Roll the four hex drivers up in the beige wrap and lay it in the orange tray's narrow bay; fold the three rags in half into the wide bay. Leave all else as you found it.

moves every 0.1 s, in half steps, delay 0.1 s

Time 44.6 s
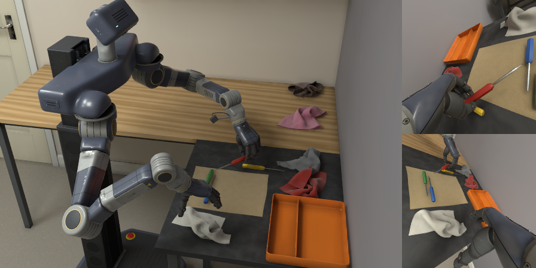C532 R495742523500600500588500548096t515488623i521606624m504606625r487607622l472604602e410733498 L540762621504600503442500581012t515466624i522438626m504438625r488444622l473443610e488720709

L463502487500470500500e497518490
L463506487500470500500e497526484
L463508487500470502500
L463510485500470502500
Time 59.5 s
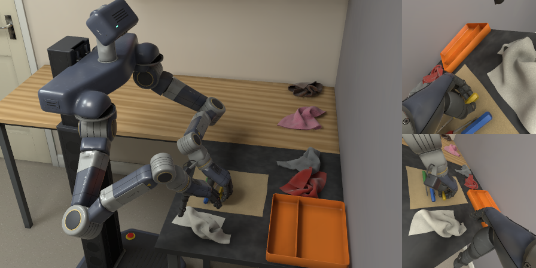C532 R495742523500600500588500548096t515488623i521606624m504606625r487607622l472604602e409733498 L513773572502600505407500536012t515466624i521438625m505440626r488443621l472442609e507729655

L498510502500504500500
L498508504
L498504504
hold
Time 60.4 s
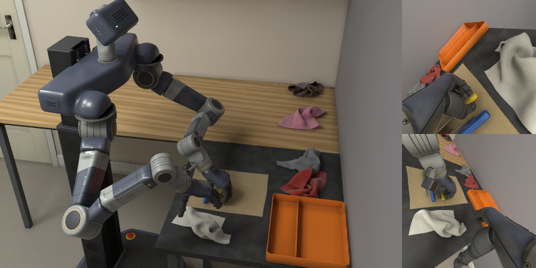C532 R495742523500600500588500548096t515488623i521606624m504606625r487607622l472604602e409733498 L513775572502600505408500538013t515467624i521438625m504440625r488443621l472442609e507730656

Lt500502499i500497500m500498500r500498500l500497500
L502498500t500502499i500496500m500496500r500496500l500496500
Lt500503500i500496500m501496500r500495500l500495500
Lt500505500i500496500m500495500r500492500l500491500
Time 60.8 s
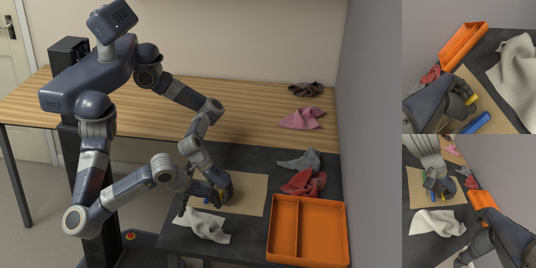C532 R495742523500600500588500548096t515488623i521606624m504606625r487607622l472604602e409733498 L514775572502600505408500538019t515470624i521435625m504437625r488440621l472439609e507730656

Li500499500
Lt500502500
Rt500504501i500496501m500496500r500496500l500497502 L498498504t500504500i500497500m500496500r500495500l500495500
Rt500512501i500488501m500488500r500488500l500491505 L498488504t500504500i500496500m500495500r500495500l500495500
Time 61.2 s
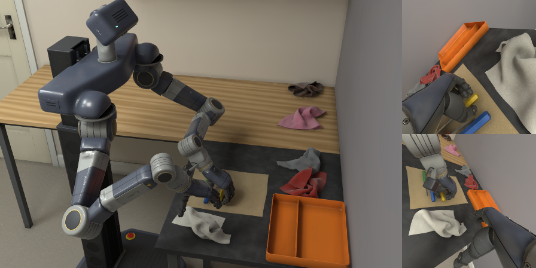C532 R495742523500600500588500548096t515488623i521606624m504606625r487607622l472604602e409733498 L514775572502600505408500538026t515474624i521433625m504433625r488433621l472431609e507730656

R498500504t500511501i500486501m500488500r500488500 L498478502
R498500506500502500500t500512500i500489500m500488500r500488500l501491504 L500476502
R498500506t500512500i500489500m500488500r500488500l501490503 L500476504e508486499
R498502506500502500500t500512500i500489500m500488500r500488500l500490502 L500476504e510486501
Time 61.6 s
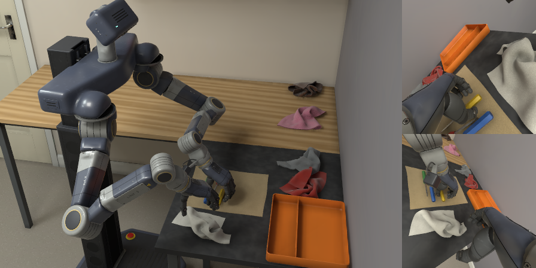C532 R494742524500600500588500547072t515503624i521589626m504591625r488591622l472593608e409733499 L513771572502600505408500538034t515478624i521429625m504428625r488428622l472426609e507729656

R495502508498502500500t500512500i500489500m500488500r500488500l500488501 L498480504
R495502508498504500500t500511500i500488500m500488500r500488500l500488500 L498482506
R495502510500504500500t500509500i500495500m500495500r500495500l500496500 L498484506
R495504516502504500500t500502500i500495500m500495500r500495500l500496500 L497486514
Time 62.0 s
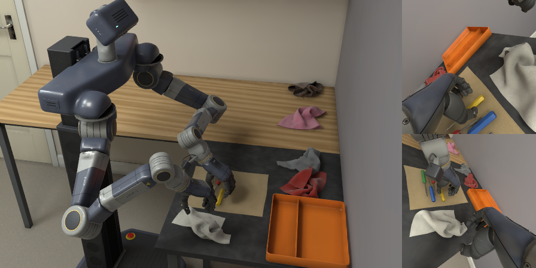C532 R494743525500600500589500545042t515518625i521574626m504575625r488575622l473577609e409734499 L513767573502600505408500538034t515478624i521429625m504428625r488428622l472426609e509726656

R492508521500506500500t500503500i500498500l500497500 L496488526498500500500
R491510533500508500500t500502499i500496499 L491490543496500502500
R491514543502510500500t501511498i500494499m500497499 L486490557496500502500
R488518551502514500500t500501500i500501500m500499500 L483490569496500500500e489504569
